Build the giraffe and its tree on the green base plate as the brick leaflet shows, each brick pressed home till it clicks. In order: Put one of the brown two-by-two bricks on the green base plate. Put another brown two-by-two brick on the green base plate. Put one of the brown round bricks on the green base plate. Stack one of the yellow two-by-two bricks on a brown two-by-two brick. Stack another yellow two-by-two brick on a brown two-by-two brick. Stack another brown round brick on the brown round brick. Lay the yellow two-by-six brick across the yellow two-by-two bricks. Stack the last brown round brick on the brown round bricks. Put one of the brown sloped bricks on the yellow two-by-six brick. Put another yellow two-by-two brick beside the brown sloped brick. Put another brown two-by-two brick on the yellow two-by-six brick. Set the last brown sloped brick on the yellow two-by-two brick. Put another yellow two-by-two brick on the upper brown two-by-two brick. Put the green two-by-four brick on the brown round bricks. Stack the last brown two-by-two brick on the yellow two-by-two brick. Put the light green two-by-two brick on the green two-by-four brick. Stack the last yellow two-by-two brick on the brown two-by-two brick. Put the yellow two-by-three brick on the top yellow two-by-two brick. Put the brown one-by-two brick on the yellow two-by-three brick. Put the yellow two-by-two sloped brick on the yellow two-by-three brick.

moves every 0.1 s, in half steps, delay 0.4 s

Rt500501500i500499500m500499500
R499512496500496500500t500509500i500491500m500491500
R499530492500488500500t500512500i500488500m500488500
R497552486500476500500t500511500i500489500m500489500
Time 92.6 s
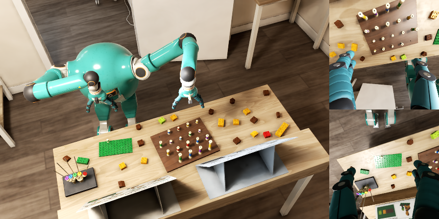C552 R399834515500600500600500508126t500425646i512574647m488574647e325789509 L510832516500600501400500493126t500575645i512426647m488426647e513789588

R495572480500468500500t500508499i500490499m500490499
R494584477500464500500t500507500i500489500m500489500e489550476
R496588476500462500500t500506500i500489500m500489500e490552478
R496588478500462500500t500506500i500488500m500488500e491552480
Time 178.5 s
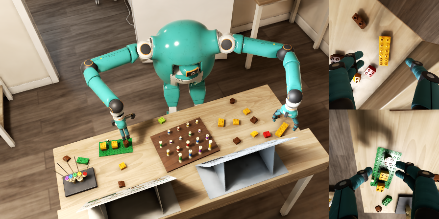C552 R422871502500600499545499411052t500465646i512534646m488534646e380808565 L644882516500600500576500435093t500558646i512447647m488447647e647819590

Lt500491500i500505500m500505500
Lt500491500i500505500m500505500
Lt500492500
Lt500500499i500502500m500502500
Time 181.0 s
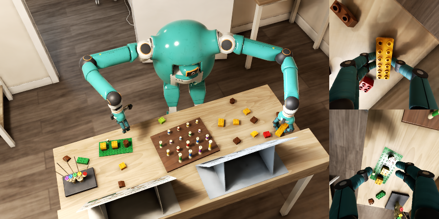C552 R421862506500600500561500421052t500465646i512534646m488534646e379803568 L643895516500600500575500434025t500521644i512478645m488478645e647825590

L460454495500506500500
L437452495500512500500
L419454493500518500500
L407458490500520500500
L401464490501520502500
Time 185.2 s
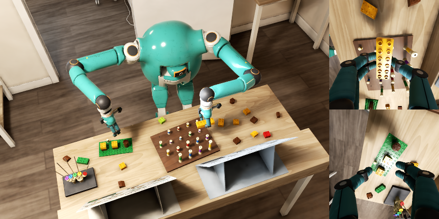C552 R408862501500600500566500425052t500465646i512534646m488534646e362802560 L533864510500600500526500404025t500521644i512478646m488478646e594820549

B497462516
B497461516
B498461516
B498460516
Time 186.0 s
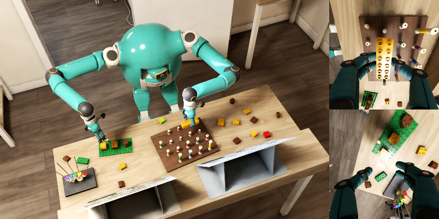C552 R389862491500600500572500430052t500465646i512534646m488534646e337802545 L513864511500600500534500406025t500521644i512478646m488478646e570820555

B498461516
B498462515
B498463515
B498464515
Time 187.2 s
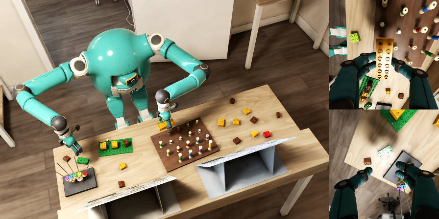C552 R359862472500600500581500441052t500465646i512534646m488534646e301802519 L479864509500600500548500412025t500521644i512478646m488478646e530820561

B498481507
B499484507
B499487506
B499490504
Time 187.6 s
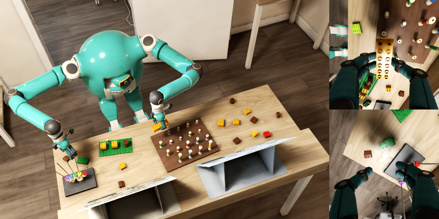C552 R353862466500600500583500444052t500465646i512534646m488534646e294802512 L472864508500600500550500414025t500521644i512478646m488478646e521820561

B499492503
B500495502
hold
hold
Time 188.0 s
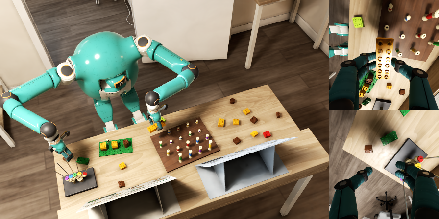C552 R350862463500600500584500446052t500465646i512534646m488534646e289802507 L467864507500600500552500415025t500521644i512478646m488478646e516820562

hold
hold
hold
hold
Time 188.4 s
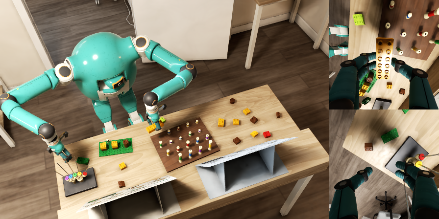C552 R348862462500600500584500446052t500465646i512534646m488534646e287802506 L465864507500600500553500415025t500521644i512478646m488478646e514820562

hold
L484502497500504500500
L464502494500506500500e484490480
L442504491500510500500e473480467
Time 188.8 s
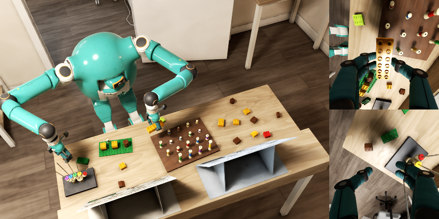C552 R348862462500600500584500446052t500465646i512534646m488534646e288802506 L465864507500600500553500415025t500521644i512478646m488478646e514820562

L424506489500514500500e461488456
L408510486501516502500
L403512483501518502500
L401512484500520500500
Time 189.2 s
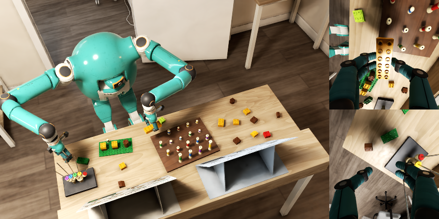C552 R348862462500600500584500446052t500465646i512534646m488534646e288802506 L460864506500600500550500413025t500521644i512478646m488478646e512820559

L401514484500518500500
L401514484501518502500
L401516484501518502500
L402520486500518500500
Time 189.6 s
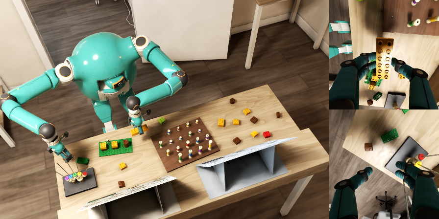C552 R348862462500600500584500446052t500465646i512534646m488534646e288802506 L441867503500600501539501408025t500521644i512478646m488478646e501819549

L404522485500518500500
L414524486500516500500
L426526488500514500500
L442526491498512501500
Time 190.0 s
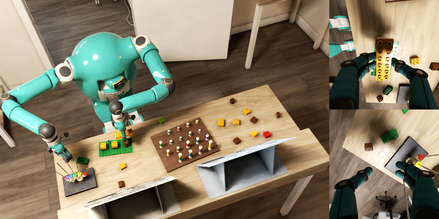C552 R348862462500600500584500446052t500465646i512534646m488534646e288802506 L422870500500600502527502404025t500521644i512478646m488478646e485821539

L455526493498508501500t500473487
L473524495
L487520498
L496512499
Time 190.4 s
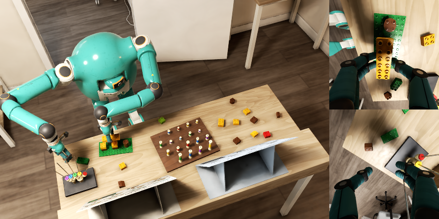C552 R348862462500600500584500446052t500465646i512534646m488534646e288802506 L403875498500600503516503401025t500521644i512478646m488478646e468822533

hold
hold
hold
L507500495
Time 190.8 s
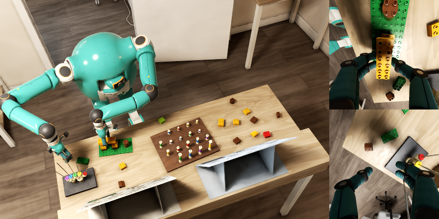C552 R348862462500600500584500446052t500465646i512534646m488534646e288802506 L396880497500600502512502401025t500521644i512478646m488479646e461825532

L511500490
L509504490502500499500
L505506496
L502506499
hold
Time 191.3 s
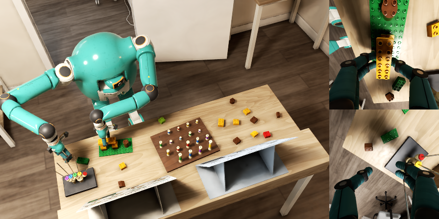C552 R348862462500600500584500446052t500465646i512534646m488534646e288802506 L397880496500600502512502401025t500521644i512478646m488479646e461825532

hold
hold
L498502501
L498506501
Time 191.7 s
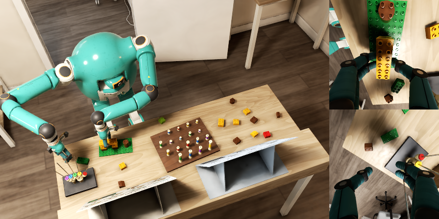C552 R348862462500600500584500446052t500465646i512534646m488534646e288802506 L398881495500600503512503401025t500521644i512478646m488479646e461825532

L500508500
L500508500
L500510500
L500514500
L500522500
L501530502500500500500
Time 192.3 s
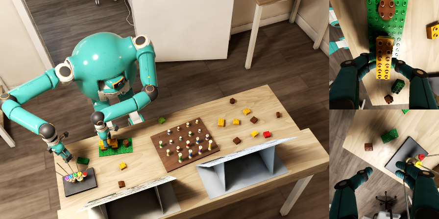C552 R348862462500600500584500446052t500465646i512534646m488534646e288802506 L398883495500600503512503401025t500521644i512478646m488479646e461826533

L501530502
hold
hold
L500512500t500485495i500512497m500512497
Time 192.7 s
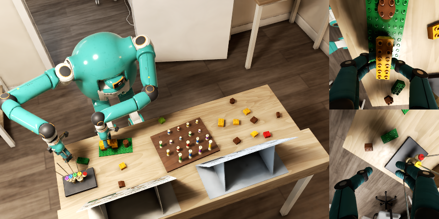C552 R348862462500600500584500446052t500465646i512534646m488534646e288802506 L398884495500600502512502401025t500520643i512478645m488478646e461826533

L500502500t500499500i500501500m500501500
L500502500t500501500i500499500m500499500
L500502500t500502500i500498500m500498500
Lt500503500i500497500m500497500
Lt500506500i500495500m500495500
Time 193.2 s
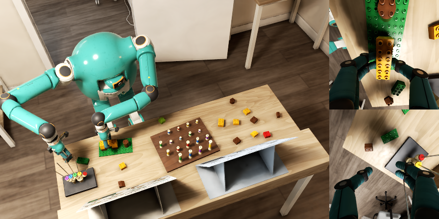C552 R348862462500600500584500446052t500465646i512534646m488534646e288802506 L398884495500600502512502401025t500521643i512478645m488479645e461827533

Lt500508501i500494500m500494500
Lt500506501
L501496502i500497501m500497501
L505480502
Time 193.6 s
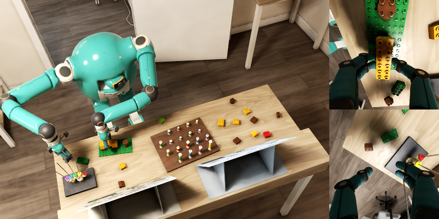C552 R348862462500600500584500446052t500465646i512534646m488534646e287802506 L398884495500600503512502401032t500524644i512475646m488475646e461827533

L515462505t500504501i500496501m500496501
L538450516500498500500
L562446527500494500500i500497500m500497500
L583452536500494500500t500502500
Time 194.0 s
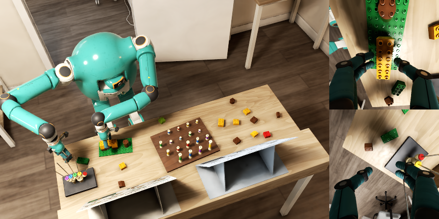C552 R348862462500600500584500446052t500465646i512534646m488534646e287802506 L398884495500600503512502401044t500531645i512470646m488470646e461827533

L593462541500494500500
L598472544502492499500
L600478543502492499500
L600482543503492501500
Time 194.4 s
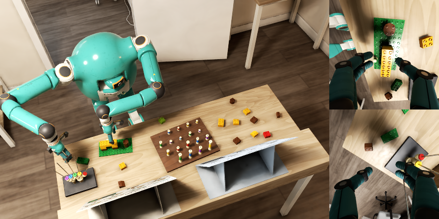C552 R348862462500600500584500446052t500465646i512534646m488534646e287802506 L408873499500600502515502401050t500534646i512467647m488467647e470822534

L600486543502494499500
L603490544500494500500
L603492544500494500500
L603494544502492499500
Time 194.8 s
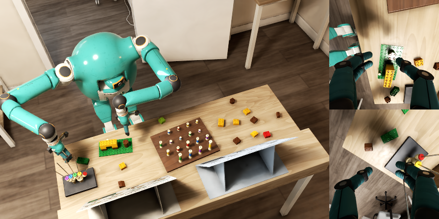C552 R348862462500600500584500446052t500465646i512534646m488534646e287802506 L429867508500600501520501402052t500535646i512466647m488466647e491820542

L601496545502492499500
L601496545500494500500
L603498544500494500500
L602500542502492499500
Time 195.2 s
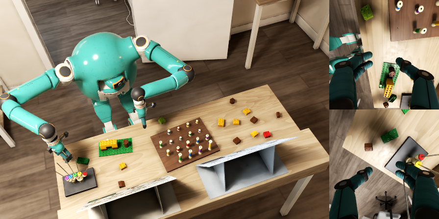C552 R348862462500600500584500446052t500465646i512534646m488534646e287802506 L451865517500600501524501403052t500535646i512466647m488466647e510818557

L603502544502492499500
L603504544499494498500
L603504544499494498500
L603504544500492500500
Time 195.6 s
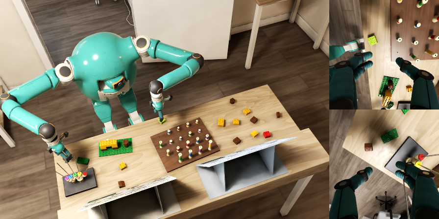C552 R348862462500600500584500446052t500465646i512534646m488534646e287802506 L474864527499600501530501405052t500535646i512466647m488466647e524816577

L603506544500492500500
L603508544499494498500
L603508544499494498500
L603510544500492500500
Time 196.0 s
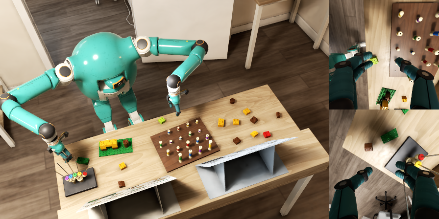C552 R348862462500600500584500446052t500465646i512534646m488534646e287802506 L496865536500600501535501406052t500535646i512466647m488466647e531812599

L603512544500492500500
L601514545499492498500
L601514545499494498500
L601516545501494497500
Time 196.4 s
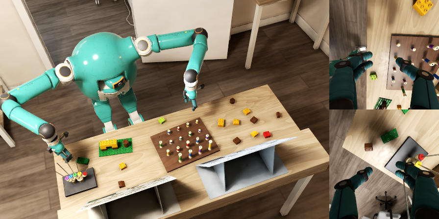C552 R348862462500600500584500446052t500465646i512534646m488534646e287802506 L518866545499600500540501408052t500535646i512466647m488466647e531805617

L601518545501492497500
L601520545499492498500
L601522545499494498500
L601526545499494498500
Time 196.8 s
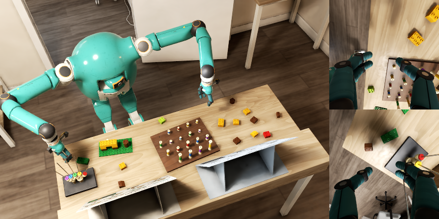C552 R348862462500600500584500446052t500465646i512534646m488534646e287802506 L540869555499600500544501410052t500535646i512466647m488466647e529799627

L596532542500492500500
L585536538502492499500e508524480
L571540532501494497500
L547534519
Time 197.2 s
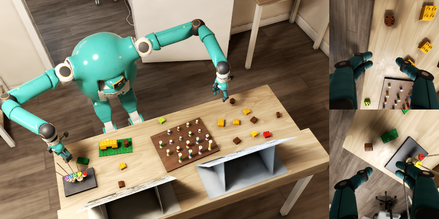C552 R348862462500600500584500446052t500465646i512534646m488534646e287802506 L562874564500600500549500413052t500535646i512466647m488466647e528799629

L524532513
L510518505
hold
hold
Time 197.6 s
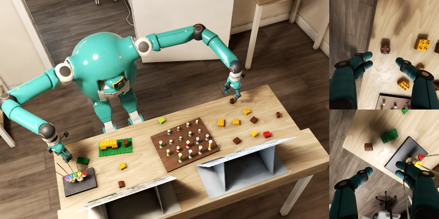C552 R348862462500600500584500446052t500465646i512534646m488534646e287802506 L579882571499600500553500415052t500535646i512466647m488466647e530805625

hold
L496516495t500497500i500502500m500502500
L490534491500502500500t500491499i500506499m500506499
L491542493t500495500i500505500m500505500
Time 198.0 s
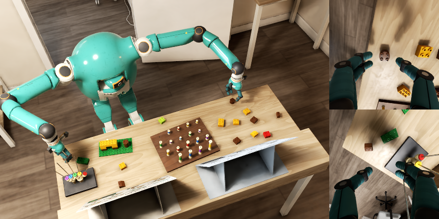C552 R348862462500600500584500446052t500465646i512534646m488534646e288802506 L581885572500600500553500415052t500535646i512466647m488466647e531807624

L497538499t500490498i500508499m500508499
L500528500t500498500i500502500m500502500
L500516500t500494499i500505499m500505499
L500506500t500485496i500512497m500512497
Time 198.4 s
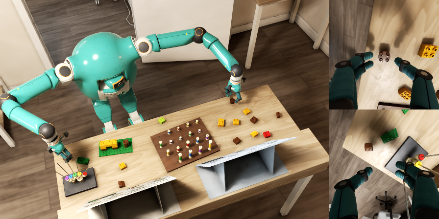C552 R348862462500600500584500446052t500465646i512534646m488534646e288802506 L580890571500600500552500415044t500531645i512469646m488469646e531809623

L500502500t500498500i500502500m500502500
Lt500505501i500498501m500498501
Lt500498500i500502500m500501500
Lt500483495i500513497m500512497
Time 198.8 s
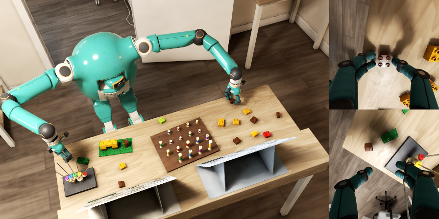C552 R348862462500600500584500446052t500465646i512534646m488534646e288802506 L580895571500600500553500415033t500525645i512474646m488474646e531811622

Lt500471487i500522492m500522492
Lt500472486i500523491m500522491
Lt500472486i500524491m500523491
hold
